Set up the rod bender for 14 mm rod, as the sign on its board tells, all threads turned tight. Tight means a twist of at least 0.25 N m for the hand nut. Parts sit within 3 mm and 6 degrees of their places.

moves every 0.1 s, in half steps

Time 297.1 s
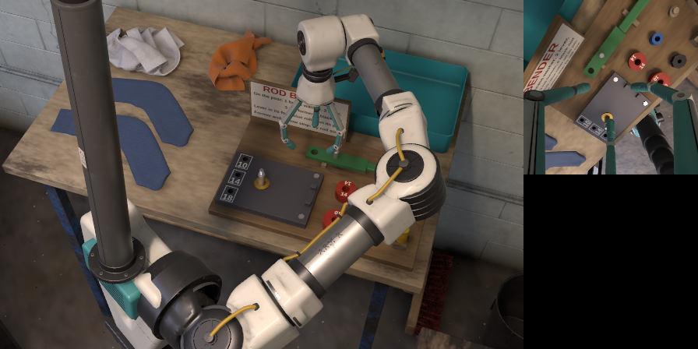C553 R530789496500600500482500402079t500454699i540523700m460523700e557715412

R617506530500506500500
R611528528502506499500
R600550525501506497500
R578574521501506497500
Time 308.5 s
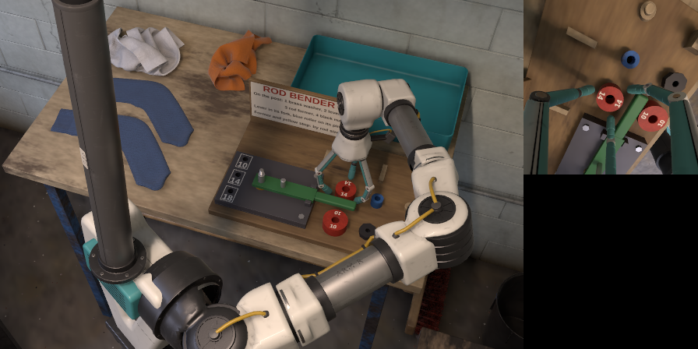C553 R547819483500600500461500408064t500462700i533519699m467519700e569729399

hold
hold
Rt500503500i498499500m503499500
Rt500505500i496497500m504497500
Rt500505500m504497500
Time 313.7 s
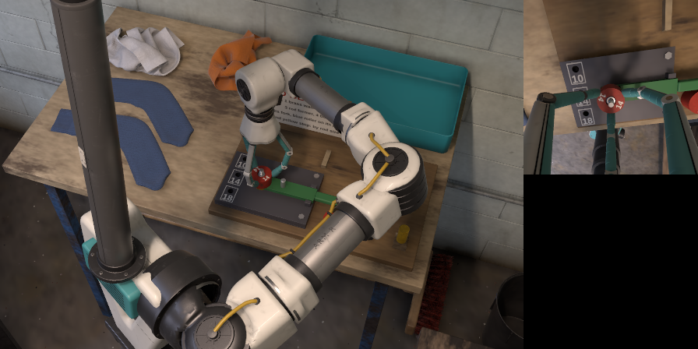C553 R499811489500600499555499416041t500474699i523514699m476514699e554726421

hold
hold
R498498501
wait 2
Rt500510498i486493496m515492496
Rt500501500i500500501m500500501
R497496499t500499500i501500500m499500500
R497494499t500499500i501501500m499500500
R497480499t500498499i501501499m499501499e496484500
R499464498499496498500t500498500i502501500m498501500e497476495
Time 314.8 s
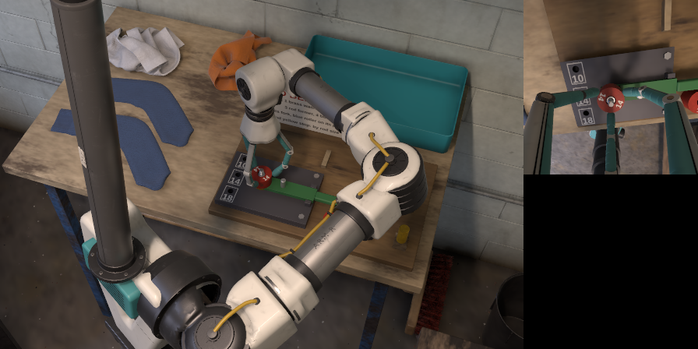C553 R499810489500600499555499416047t500471699i525516700m474515700e553725420

R512450492499486498500t500497500i503501500m497502500
R528446481500472500500i503501500
R556456469500462500500m499500500
R575474457500456500500t500499501
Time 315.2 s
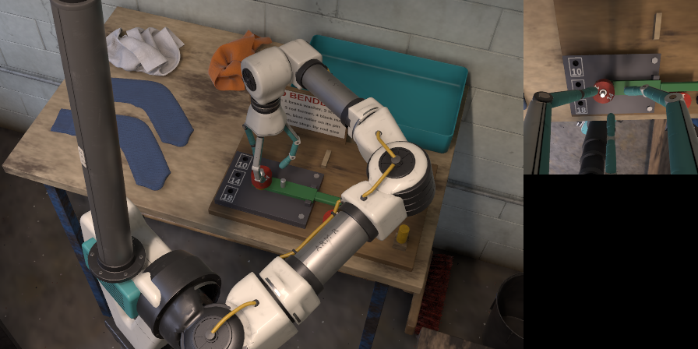C553 R504801486501600499566499425053t500468699i528517700m471517700e556720415

R585490452498454501500
R587500451498454501500t500499500
R586506449498454501500
R584508450500454500500
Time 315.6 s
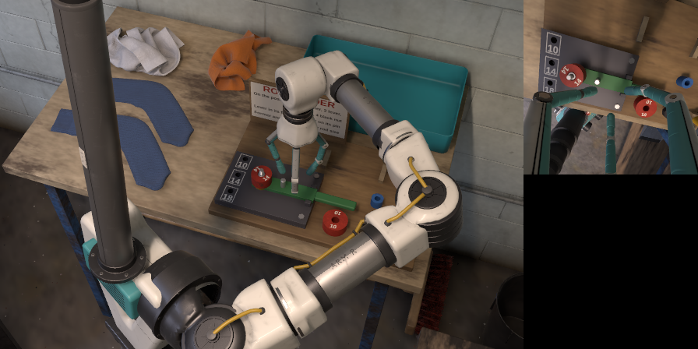C553 R520800477500600499585499447054t500467699i528517699m471517700e566723402

R585510452500452500500
R587510451500452500500e537520420
R587510451500452500500e532518423
R587510451500454500500e528514423
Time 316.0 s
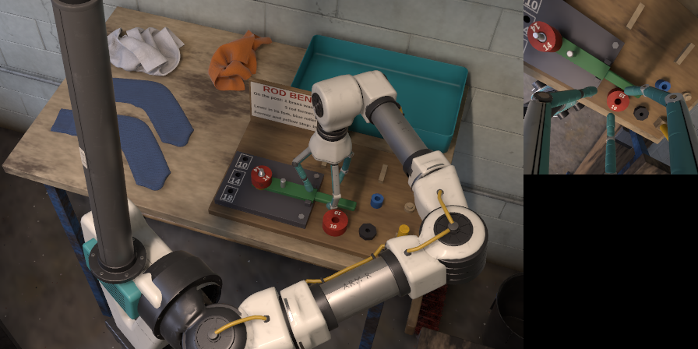C553 R536802468500600500596500474054t500467699i528517699m471517700e573727388

R585514452500454500500e524518425
R583520452500454500500e521524428
R576532456500454500500
R566542462499456498500
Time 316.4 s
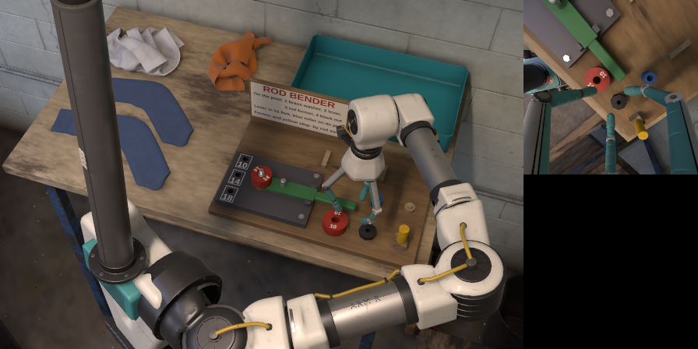C553 R551806460499600500600501502054t500467699i528517699m471517700e577730375

R545544474499464498500
R524538485499474498500
R508524494
hold
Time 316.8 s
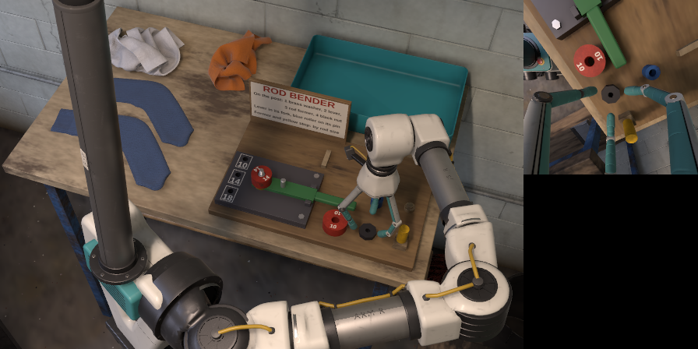C553 R558814456500600500598500520054t500467699i528517699m471517700e578735370

hold
R496498500500500500500
hold
R496500500
R497510499
R497522499
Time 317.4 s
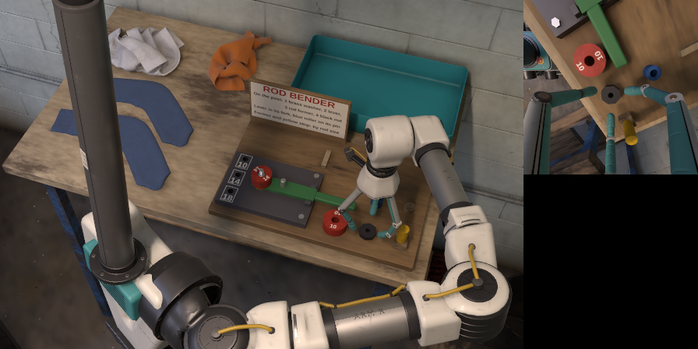C553 R558815456500600500598500520054t500467699i528517699m471517700e578735370

R497536499
R496540500
R496530500
hold
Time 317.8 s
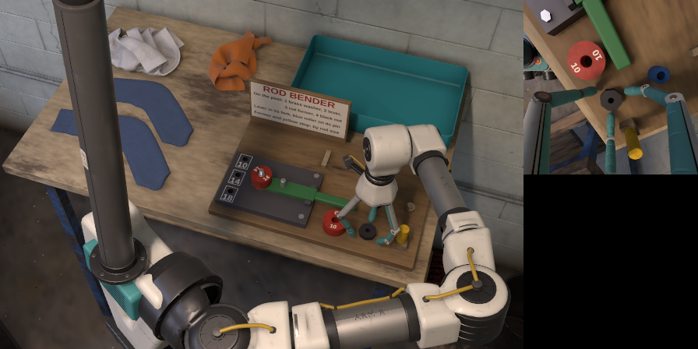C553 R558821456500600500598501520054t500467699i528517699m471517700e579738371

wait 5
R498496501
hold
hold
Rt500504500i496497500m505497499
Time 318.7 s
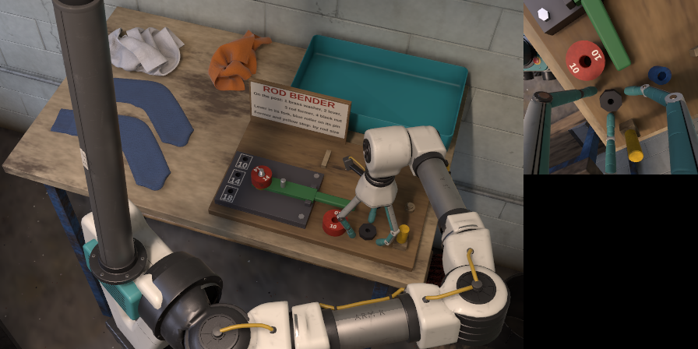C553 R558822456500600500598500520053t500467699i528517699m472517700e579739371

R496498502
Rt500504500i496497500m505497500
Rt500504500i496498500m504498500
Rt500504500i496498500m504498500
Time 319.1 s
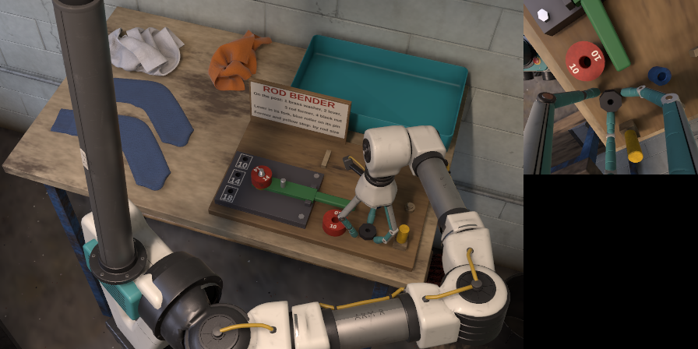C553 R558822456500600500598500520040t500473699i523513699m478513699e579739371

Rt500504500i496498500m504497500
Rt500504500i499500500m499500500
Rt500504499i494496498m506497498
Rt500513496i482489494m518490494
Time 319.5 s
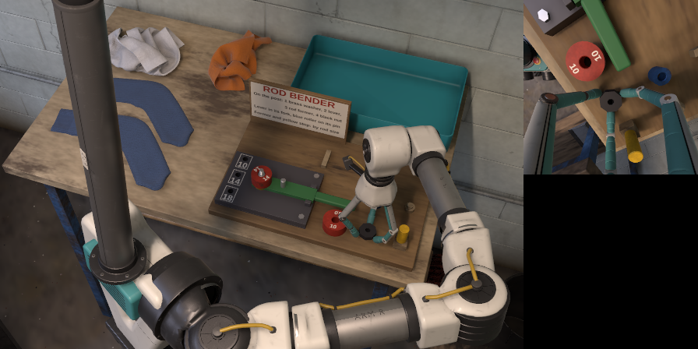C553 R558822456500600500598500520036t500476699i521512699m479513699e579739371

Rt500521492i471483488m530483488
R497488499t500523492i469482487m531482487
R496472500500496500500m531482487
R488450506502488499500
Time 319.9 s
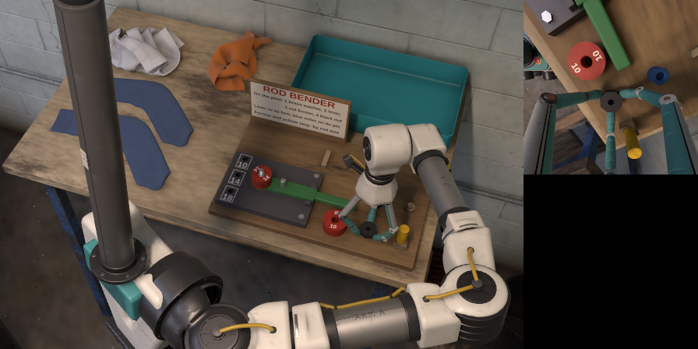C553 R557819456500600500598500521033t500478698i520512699m480512699e579738371

R470430516500474500500
R447422527500464500500e491464534
R424426541500458500500e485464555
R410438549499454498500e481470568
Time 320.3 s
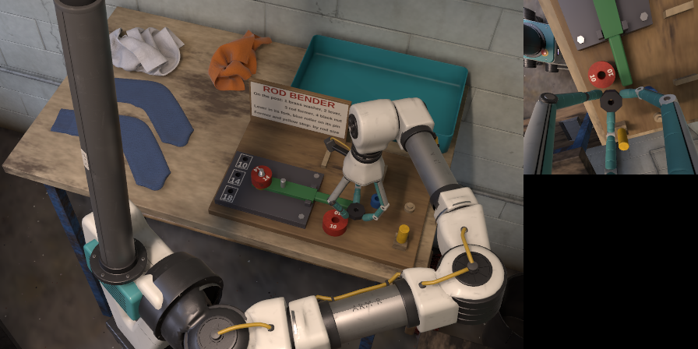C553 R548807462500600500591500542033t500478698i520512699m480512699e577732376

R401450553499454498500e477476577
R397458553500454500500e471476580
R396466556500454500500
R398468555500454500500
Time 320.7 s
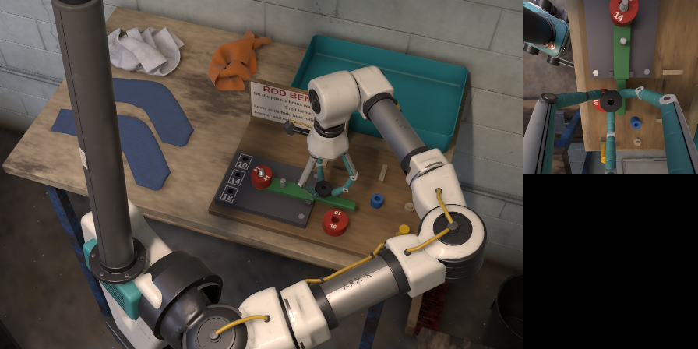C553 R530800471500600500575500566033t500478698i520512699m480512699e572727391

R396472556500456500500
R396472556501456502500m532483487
R395476554501454502500
R397486553501454502500
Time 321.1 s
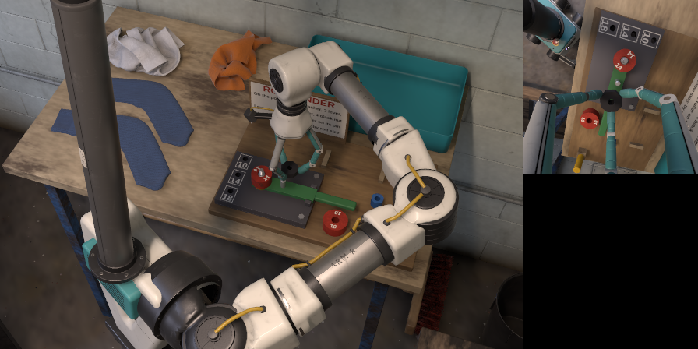C553 R512795481500600500553500585033t500478698i520512699m480512699e564725407

R400500551500456500500
R419516544500464500500
R447528527500472500500
R473528514502482499500
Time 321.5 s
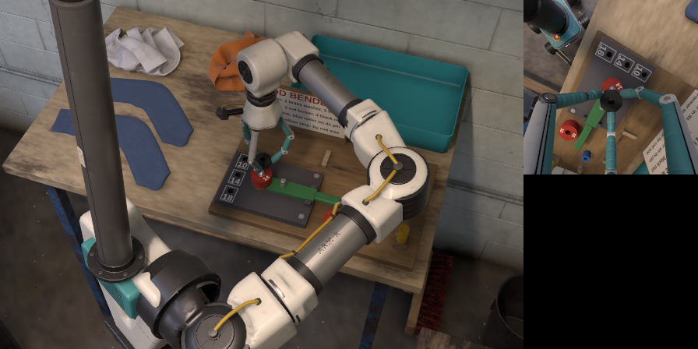C553 R499799488500600499534501594033t500478698i520512699m480512699e555727419

hold
hold
hold
Rt500520494i469482487
hold
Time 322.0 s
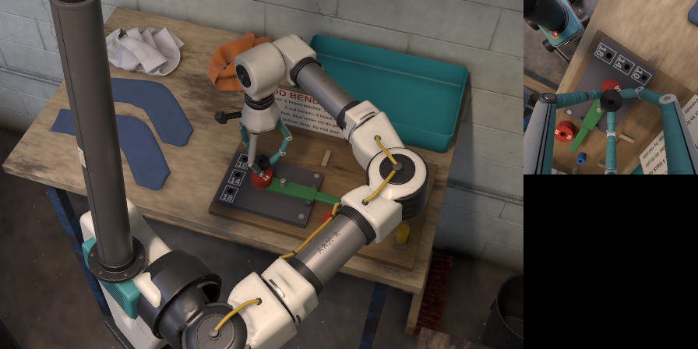C553 R499800489500600500532500595033t500478698i520512699m480512699e555728420

hold
R497510499
R497522499e501508502
R497528499
R498526501
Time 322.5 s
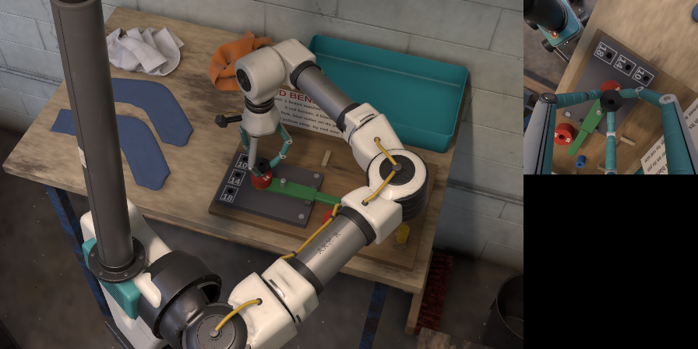C553 R499804488500600500532500595033t500478698i520512699m480512699e555729420

R496516502
hold
Ri468483486m532483486
hold
